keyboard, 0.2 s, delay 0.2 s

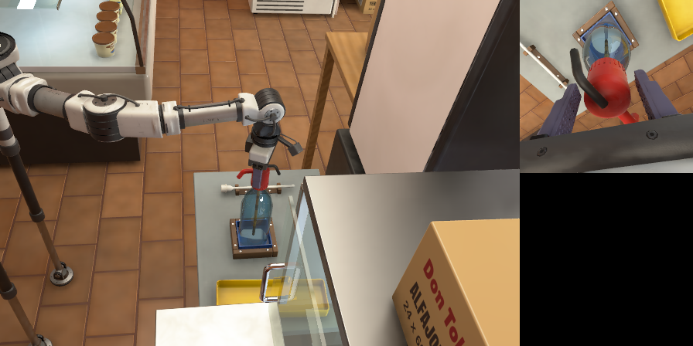R 77 909 903, 0 100 0, -28 0 -96, 64. Camera 1196, 6 71 71, 100 -8 0

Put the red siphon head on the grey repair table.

> d1 r28 s1 e10
